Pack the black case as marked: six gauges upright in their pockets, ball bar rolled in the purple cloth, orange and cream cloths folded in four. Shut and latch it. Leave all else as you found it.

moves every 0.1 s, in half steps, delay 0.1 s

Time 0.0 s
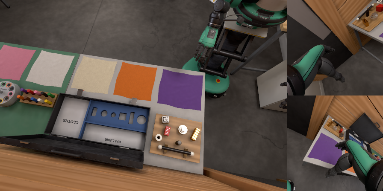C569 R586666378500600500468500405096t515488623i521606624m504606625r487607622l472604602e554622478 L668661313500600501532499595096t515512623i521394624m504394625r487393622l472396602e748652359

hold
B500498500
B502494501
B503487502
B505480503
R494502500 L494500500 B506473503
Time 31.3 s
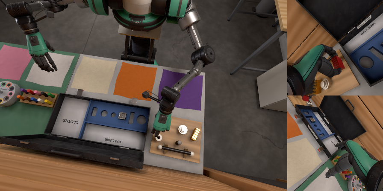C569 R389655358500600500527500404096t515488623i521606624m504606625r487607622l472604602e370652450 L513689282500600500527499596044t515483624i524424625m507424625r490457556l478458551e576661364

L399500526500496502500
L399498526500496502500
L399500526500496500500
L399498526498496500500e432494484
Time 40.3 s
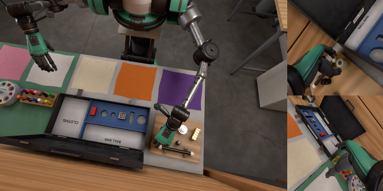C569 R389655358500600499527499404096t515488623i521606624m504606625r487607622l472604602e370652450 L522700267500600499554501584047t515484624i524422625m507422625r490460566l478461560e578648361

hold
hold
L500504500
L500508500502500500500
L498512500
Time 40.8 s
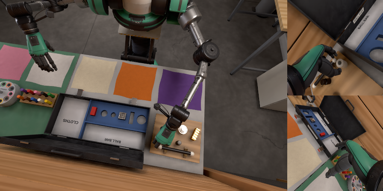C569 R389655358500600499527499404096t515488623i521606624m504606625r487607622l472604602e370652450 L522701267500600500554500584047t515484624i524422625m507422625r490460566l478461560e577649361

L498512500
L498512502
L500512502e500498500
L500512500
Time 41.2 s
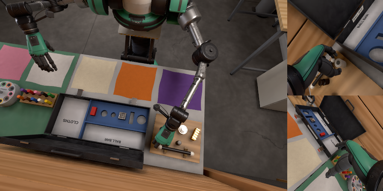C569 R389655358500600499527499404096t515488623i521606624m504606625r487607622l472604602e370652450 L522704268500600500554500584047t515484624i524422625m507422625r490460566l478461560e577649361

L500510498
L498514500
L500512502
L500512502
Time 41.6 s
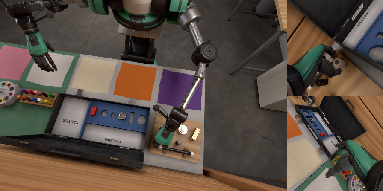C569 R389655358500600500527499404096t515488623i521606624m504606625r487607622l472604602e370652451 L522706268500600500554500584047t515484624i524422625m507422625r490460566l478461560e576650361

L500510500
hold
L500502500
hold
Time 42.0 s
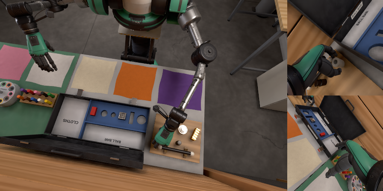C569 R389655358500600499527499404096t515488623i521606624m504606625r487607622l472604602e370652451 L522708268500600500554500584047t515484624i524422625m507422625r490460566l478461560e576650361

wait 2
Lt500498500i500502500m500502500
Lt500495500i500505500m500505500
Li500505500m500505500
Lt500496500i500505500m500505500
Lt500496500i500505500m500505500
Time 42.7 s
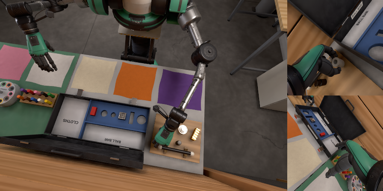C569 R389655358500600500527499404096t515488623i521606624m504606625r487607622l472604602e370652451 L522708268500600500554500584037t515480624i524428625m506427625r490460566l478461560e576650361

Li500505500m500505500
Lt499496500i500505500m500505500
Lt499496500i500505500m500499500
Lt500496499i500502499m500502499l500500499
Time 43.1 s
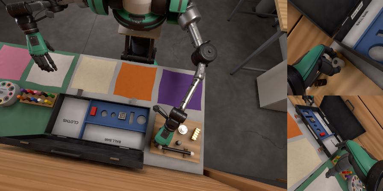C569 R389655358500600499527499404096t515488623i521606624m504606625r487607622l472604602e370652451 L522708268500600500554500584031t515477625i524433626m507431626r490460566l478461560e576650361

Lt501486496i499506498m500507497r500500497l501499498
Lt502482495i499508497m499510496l501500497
Lm499509497r500500497l501500497
Lt502483496i499509498r500500497
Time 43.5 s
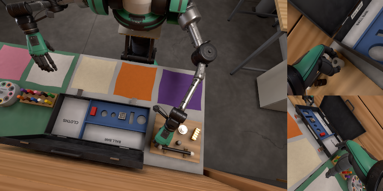C569 R389655358500600500527499404096t515488623i521606624m504606625r487607622l472604602e370652451 L522708268500600500554500584028t515475624i524433625m506432625r490460563l479461557e576651361

Lr500500497l501500497
Lt502482495m500509497r500500497
hold
Lt502481495i498509497r500500497l500500498
Li498510497m500510497
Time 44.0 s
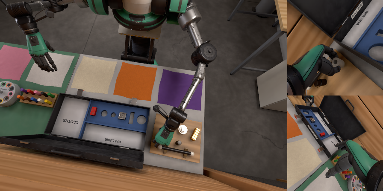C569 R389655358500600500527499404096t515488623i521606624m504606625r487607622l472604602e370652451 L522708268500600500554500584028t515475624i524433625m506432625r490460560l480461554e576650361

L500492500t502480495r500499498l500499498
L500480500r499499498
L500462500t503479494l500499499
L500448502t503478494i499511497m500511496r499499499l500499499
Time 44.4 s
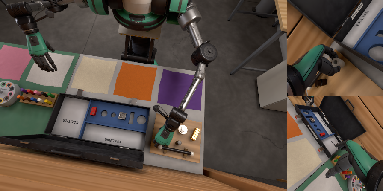C569 R389655358500600500527499404096t515488623i521606624m504606625r487607622l472604602e370652451 L522706267500600500554500584028t515475624i523433625m506432625r490459557l479460552e577649361

L496440504
L488438506t502476493i498512497m500512496r500498499l500499499
L474442511t502475492
L460450517
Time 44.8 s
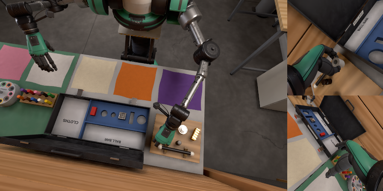C569 R389655358500600500527499404096t515488623i521606624m504606625r487607622l472604602e370652451 L520694268500600500554500584028t516475624i523433625m506432625r490458556l478459551e578645360

L441464527e492480492
L423480532
L411494538
L407498540
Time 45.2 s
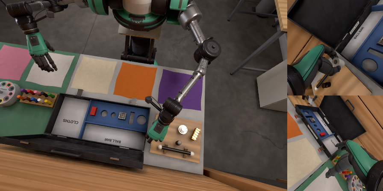C569 R389655358500600500527500404096t515488623i521606624m504606625r487607622l472604602e370652450 L508688274500600500554500584028t516475624i523433625m507432625r490457556l478458551e575643359

L407498542
L407498542
L407498542e456494487
L405498540e452492487
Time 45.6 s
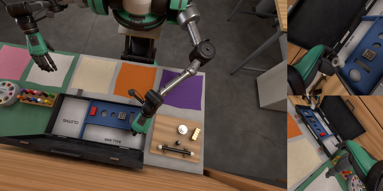C569 R389655358500600500527499404096t515488623i521606624m504606625r487607622l472604602e370652450 L489688282500600500554500584028t516475624i523433625m507432625r490457556l478458551e567643356

L407498540e448494487
L407500540e444500489
L407498540e440498493
L407498540e436498495
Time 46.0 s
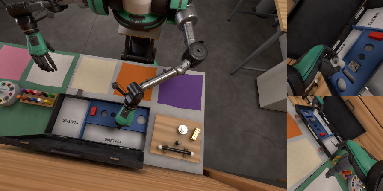C569 R389655358500600500527500404096t515488623i521606624m504606625r487607622l472604602e370652450 L471688290500600500554499584028t516475624i523433625m507432625r490457556l478458551e556642354

L407498542e436498499
L407498542e430498500
L415504536e432498502
L435520529
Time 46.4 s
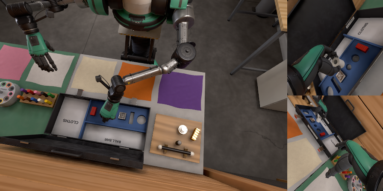C569 R389655358500600500527499404096t515488623i521606624m504606625r487607622l472604602e370652450 L452688299500600500554499584028t516475624i523433625m507432625r490457556l478458551e542642354

L456536519
L470540513
L480538510t501476492i499513496
L490538506
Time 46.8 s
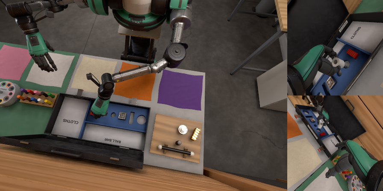C569 R389655358500600500527499404096t515488623i521606624m504606625r487607622l472604602e370652450 L443695303501600500554499584028t516475624i523433625m507432625r490457556l478458551e536645356

L498530502
hold
hold
hold
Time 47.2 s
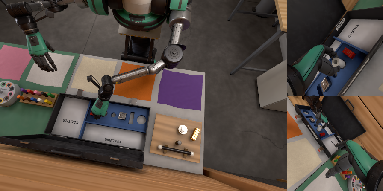C569 R389655358500600500527499404096t515488623i521606624m504606625r487607622l472604602e370652450 L442700303501600500554499584027t515475624i524433625m507432625r490457556l478458551e535647356

L500498500
L500500500
L500504500
L502508500
L502510500
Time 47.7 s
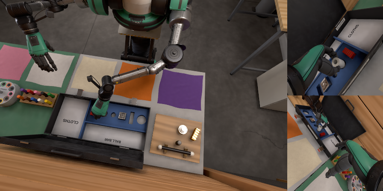C569 R389655358500600500527499404096t515488623i521606624m504606625r487607622l472604602e370652450 L442701303500600500554499584027t515475624i524433625m507432625r490457556l478458551e535648356

L500510500
L500510500
L500510502
L502512500
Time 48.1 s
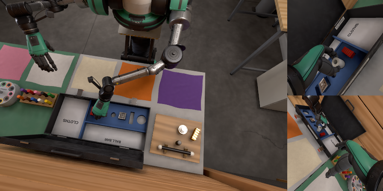C569 R389655358500600500527499404096t515488623i521606624m504606625r487607622l472604602e370652450 L443703303500600500554499584027t515475624i524433625m507432625r490457556l478458551e535649356

L500512500t503476493m499513495
L500512500
L500508502
L502504500
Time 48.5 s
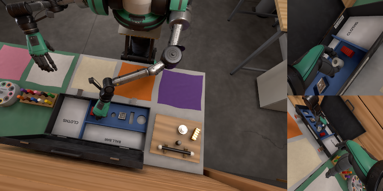C569 R389655358500600500527499404096t515488623i521606624m504606625r487607622l472604602e370652450 L442706303500600500554499584027t515475624i524433625m506432625r490457556l478458551e535650357

L500502500
L500504500
L500504502
L502504500
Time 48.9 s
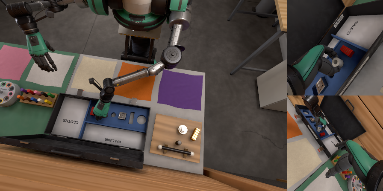C569 R389655358500600500527499404096t515488623i521606624m504606625r487607622l472604602e370652450 L442707303500600500554499584027t515475624i524433625m506432625r490457556l478458551e534651357

hold
L500502500
hold
hold
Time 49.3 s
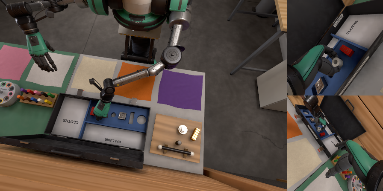C569 R389655358500600500527499404096t515488623i521606624m504606625r487607622l472604602e370652450 L443708303500600500554499584027t515475624i524434625m506433625r490457556l478458551e534651357

hold
hold
hold
L502502500
hold
L500498500
L500498500
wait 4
Lt503477493m500511496
Lt501489497i499506498m500505498
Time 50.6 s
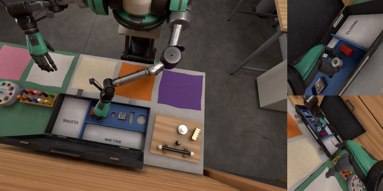C569 R389655358500600499527499404096t515488623i521606624m504606625r487607622l472604602e370652450 L443708303500600500554499584027t515475624i524434625m506433625r490457556l478458551e534651357

Lt499500500i500499500m499500500
Lt500501500m500499500
Lt500501500i500498500m500498500
Lt500501500i500498500m500498500
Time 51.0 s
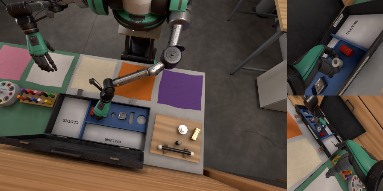C569 R389655358500600499527499404096t515488623i521606624m504606625r487607622l472604602e370652450 L443708303500600500554499584033t515478624i524431625m506430625r490457556l478458551e534651357

Lt500503500i500497500m500497500
Lt500506500i500494500m500494500r500501502l500501501
Lt500504500i500494500r500502506l500502505
Lr500501504l500501504
Lm501499500r500501503l501501506
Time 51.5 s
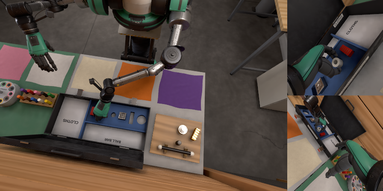C569 R389655358500600500527499404096t515488623i521606624m504606625r487607622l472604602e370652450 L443708303500600500554499584043t515483624i524425625m506424625r490459560l478460554e534651357

Lr500500502
Ll501501504
Lr500500502l500500502
Lr500500502
Lr500500502
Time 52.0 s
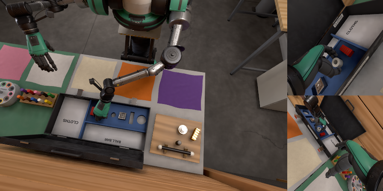C569 R389655358500600499527499404096t515488623i521606624m504606625r487607622l472604602e370652450 L443708303500600500554499584044t515483624i524424625m507424625r490459564l478461559e534651357

L500494500r500500502
L500474500
L504452500r500501501
L518436494
L534434489t500499500i499501500m500501500
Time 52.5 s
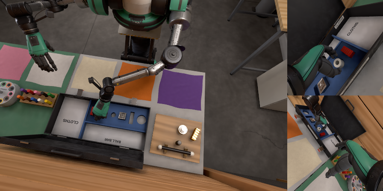C569 R389655358500600500527499404096t515488623i521606624m504606625r487607622l472604602e370652450 L443702303500600500554500584044t515483624i524424625m507424625r490460566l478461559e536648356

L558448479i499500500m499500500
L577466472500498500500t500499500i500501500m500501500
L591486466500496500500e572492496
L595494464500496500500t500499500e572494500
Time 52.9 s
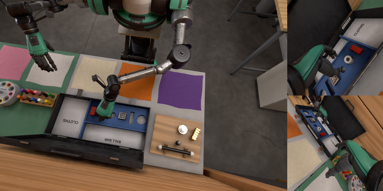C569 R389655358500600499527499404096t515488623i521606624m504606625r487607622l472604602e370652450 L455692298500600500553500585042t515482624i524425625m506425625r490460566l478461559e548645354

L595500464502496500500e570496504
L595500464502496500500
L595500464500494500500t500495500i499503500m500503500
L597500464t499500500i499500500m499500500
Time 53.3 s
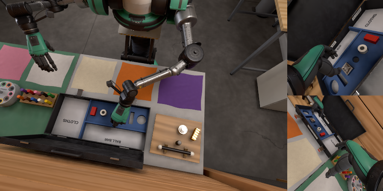C569 R389655358500600500527499404096t515488623i521606624m504606625r487607622l472604602e370652450 L474692290500600500551500586041t515481624i524425625m507425625r490460566l478461559e562645355

L597500466500496500500t500494499i500503499m500503499
L597500464502496500500t500501500i501500500m499500500
L595500464500496500500t500501500m500500501e548492515
L595500464500496500500t500501500m500499500
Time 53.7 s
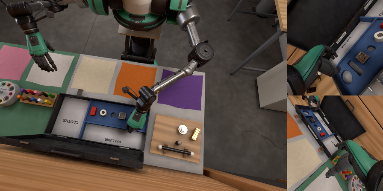C569 R389655358500600499527499404096t515488623i521606624m504606625r487607622l472604602e370652450 L493692283500600500548500588036t515478624i524427625m506427625r490460566l478461559e573645358

L595498464500494500500
L597500464m500501500
L597498464500496500500t500496500i499502500m500503500
L597500464500496500500t500500501m500501500
